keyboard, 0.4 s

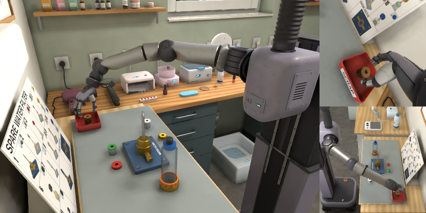R -316 460 868, 0 100 0, -73 0 -68, 52, tips 12 7 104, 20 71 106, 5 71 106, -9 34 55. Base. Camera 533, 0 45 89, 100 1 0

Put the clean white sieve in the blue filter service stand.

> d79 r17 s10 q16 x1
